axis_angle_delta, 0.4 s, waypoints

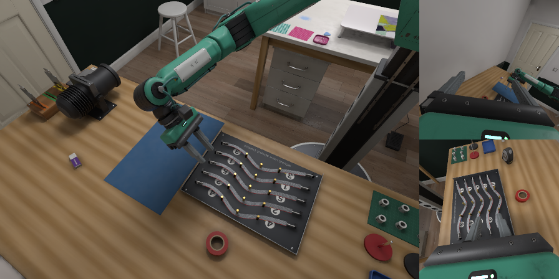R 605 -408 167, -5 68 -74, 100 7 -1, 35. L 629 98 494, 53 -84 -9, -83 -54 12, 110. Camera 876 -192 710, -47 -34 -81, -57 82 -2

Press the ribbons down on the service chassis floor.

done
